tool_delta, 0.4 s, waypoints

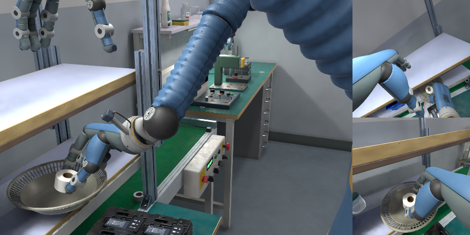R -291 471 837, -64 74 -19, -40 -11 91, 34, tips 27 33 198, 27 114 200, 11 72 101, -18 68 90. L -231 114 804, 0 100 0, 92 0 -39, 154, tips 26 17 196, 37 -167 198, 7 -168 200, -22 -169 194. Camera 1509, -1 35 94, 100 2 0

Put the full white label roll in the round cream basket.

R483522546521479488484t500512498i501489498m500500500r500500500 L500501499500500500500
